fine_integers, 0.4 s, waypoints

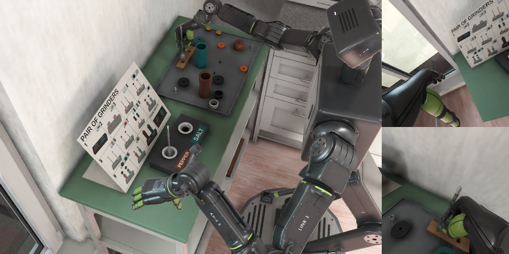R 620 -439 882, 2 37 -93, 100 -7 0, 0, tips 15 37 124, 16 54 125, 6 44 68, -10 40 60, -21 40 54. L 475 368 1025, 0 0 -100, -100 0 0, 96, tips 15 12 123, 21 -106 124, 4 -106 125, -13 -107 122, -28 -104 102. Base. Camera 249 897 2085, 15 -60 -78, -97 -24 0
62043,-43852,88157,-20857,-19459,-3972,0,1509,3739,12374,1626,5427,12534,620,4411,6778,-987,3991,6019,-2114,3996,5439,47499,36768,102519,22202,-22189,-12,9600,1502,1195,12310,2111,-10563,12425,399,-10617,12531,-1256,-10692,12153,-2815,-10435,10223,0,0,0

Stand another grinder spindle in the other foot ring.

62021,-43799,88856,-20844,-19455,-3981,0,1603,4395,12192,1743,4734,12292,622,4416,6382,-989,4099,5759,-2117,4052,5218,47499,36759,102517,22193,-22178,3,9600,1500,1195,12310,2112,-10563,12425,399,-10616,12531,-1257,-10692,12153,-2816,-10435,10223,-5,-9,2
